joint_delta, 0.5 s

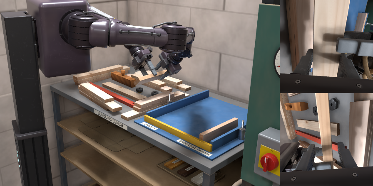R joints 83 20 -95 73 -51 30 -45, 525 81 174, -19 68 -71, 19 -68 -71, 43. L joints 96 59 -119 112 -25 13 -21, 486 91 161, 19 -69 -70, 19 -68 71, 49. Torso joints 818. Base. Camera -248 -1330 685, 40 84 -36, 90 -43 -1

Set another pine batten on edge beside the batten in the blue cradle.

R499503499500500501498500 L501500500500500500500490 B500500500
